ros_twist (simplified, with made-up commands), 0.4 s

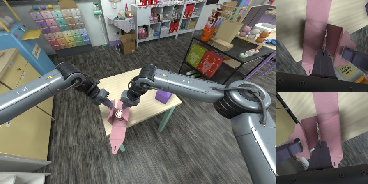R 561 36 156, 8 44 -90, -16 -88 -45, 1. L 575 119 159, -7 -44 -89, -16 -88 45, 1. Base. Camera 236 -9 669, 64 -8 -77, -12 -99 0

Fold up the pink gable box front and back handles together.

right_twist: {linear: {x: -0.012, y: -0.060, z: 0.004}, angular: {x: 0.29, y: -0.05, z: 0.00}}
right_gripper: {position: 0.001}
left_twist: {linear: {x: 0.011, y: 0.061, z: 0.003}, angular: {x: -0.28, y: 0.05, z: -0.01}}
left_gripper: {position: 0.001}
cmd_vel: {linear: {x: 0.000, y: 0.000}, angular: {z: 0.000}}
